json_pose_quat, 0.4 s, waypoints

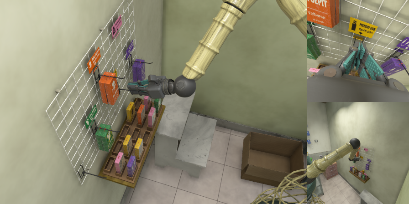R 892 -295 394, 90 -22 -38, -23 -97 0, 2. Base. Camera 740 496 1301, 5 -62 -78, -100 -8 0
{"arm": {"position": [0.892, -0.295, 0.394], "rotation": [0.066, 0.825, -0.097, 0.552], "gripper": 0.002}, "base": [0.000, 0.000, 0.000]}

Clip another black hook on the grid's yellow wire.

{"arm": {"position": [0.908, -0.296, 0.394], "rotation": [0.065, 0.823, -0.098, 0.556], "gripper": 0.000}}
